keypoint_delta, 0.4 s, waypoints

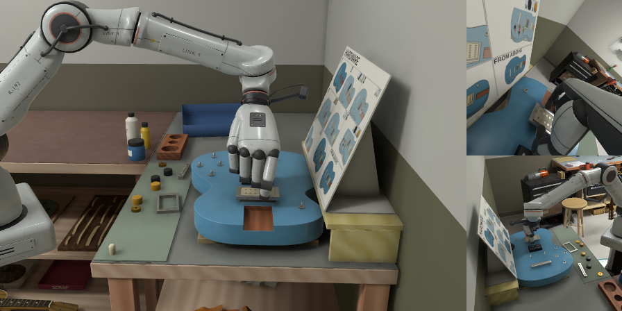R 65 440 935, -3 100 0, -2 0 -100, 27, tips 24 33 156, 23 99 157, 9 64 89, -15 61 80, -31 59 72. Base. Camera 512, 0 35 94, 100 0 0

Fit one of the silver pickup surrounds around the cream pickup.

R497507499506501486507501516t501512496i502490497m500499500r500500500l501500500 B500500500
